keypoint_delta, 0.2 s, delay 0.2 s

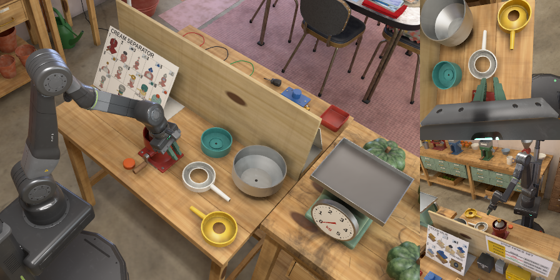R -53 1242 972, 40 91 -6, -53 18 -83, 15. Base. Camera 1423, 4 76 64, 100 -6 0

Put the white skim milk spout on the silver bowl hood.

R523549479507497487520487480 B500500500
